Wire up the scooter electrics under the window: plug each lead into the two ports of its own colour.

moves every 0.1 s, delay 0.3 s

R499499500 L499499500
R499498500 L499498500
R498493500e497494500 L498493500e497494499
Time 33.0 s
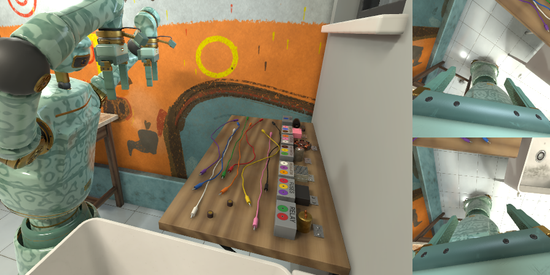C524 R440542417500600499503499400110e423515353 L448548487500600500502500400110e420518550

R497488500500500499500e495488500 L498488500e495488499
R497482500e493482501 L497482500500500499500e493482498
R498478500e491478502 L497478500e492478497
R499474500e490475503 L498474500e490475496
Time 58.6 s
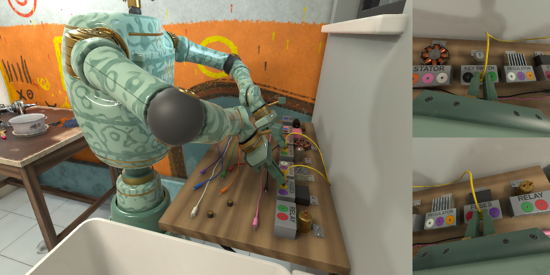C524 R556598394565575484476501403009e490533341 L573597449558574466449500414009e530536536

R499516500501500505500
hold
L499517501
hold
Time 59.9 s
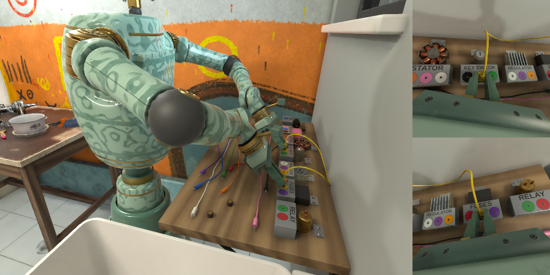C524 R556599394565574484475500403019e490533341 L573598449558574465448500414019e530537537

R496497501 L494492504
R493493502 L487483508501500500500e500488510
R489487503500500501500 L479473517504502502500
R485483503499498502500 L476468526509504505500
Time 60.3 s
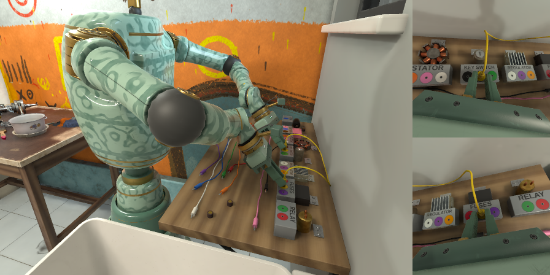C524 R555598394565574484476500403017e490533341 L573598449557574465448500414017e530537537

R484482503496493508500 L485476537516508510500
R485483503492489515500 L497488545522511514500
R487484503489485521500 L506498544523512514500
R488487504488483523504 L509503538521511513504
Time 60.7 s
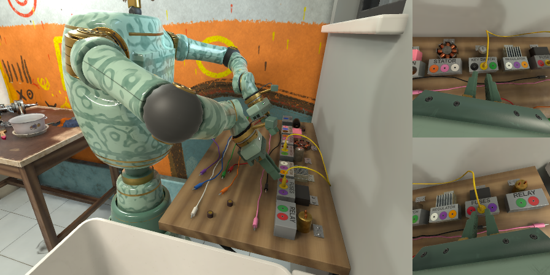C524 R550593395563576485478499402017e489531340 L565586458553579470445505417017e529528544

R489489505487482524500 L510505535521511513500
R490491507487481525500 L510504534520511513500
R494497509488482524500 L511505534520510513500
R498502511488482524500 L511505533520510512500
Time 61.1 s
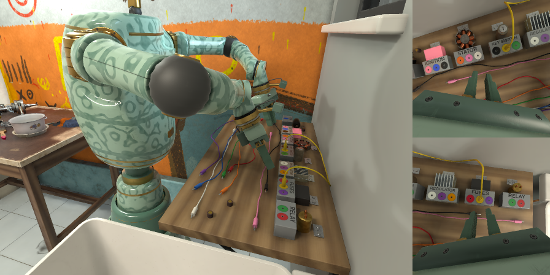C524 R545586396543589483504480402021e492520341 L567585476532594490429517431021e528517549

R501507510487482524500 L511505533520510512500
R503508509487482523500 L511505532520510511500
R504509509488483523500 L511505532520510511500
R504510508488482523500 L511505532520510512500
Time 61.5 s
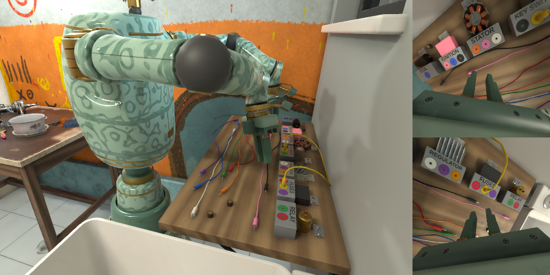C524 R543586400515595473539469413021e500514351 L572588490514598515416520450021e531514544

R504510507488482523500 L511506532519510512500
R505510507487482523500 L511508532520510511500
R505511507487482522500 L510509531520510511500
R504513507488482522500 L511511532520510511500
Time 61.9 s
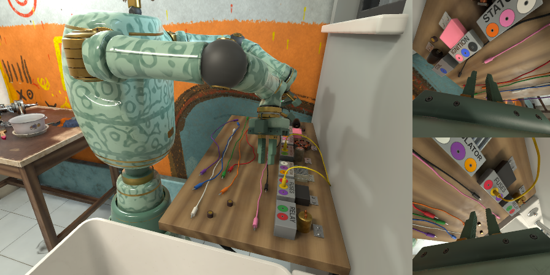C524 R545590403492590456570474434021e509516369 L577590504501591541406516469021e534514536

R505516506489484519500 L512515535518510510500
R505518506491487516500 L513518538515509508500
R503515505494492509500 L511517534509505505500
R501511504 L508513524504502502500
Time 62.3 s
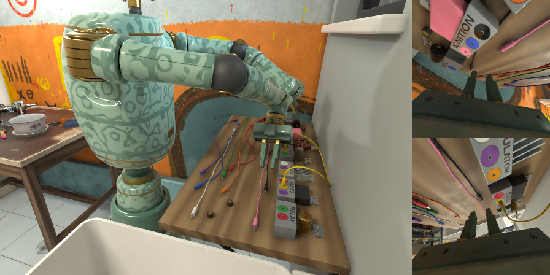C524 R547595406478574437591492459021e513524390 L582594518495576565401505486021e535520526

R500506501 L504506512
R500502499500500500500
R500500499500500500500
hold
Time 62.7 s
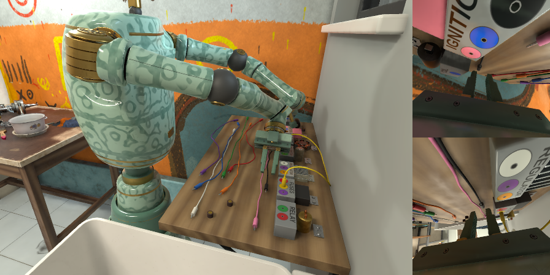C524 R548601408476567430595500468021e511534405 L586601530494567574400499493021e535530523

hold
L499500500
R499500497500500500493 L499500503
R497501493500499500500 L499501508
R496503487500498499500 L499503512500499499500
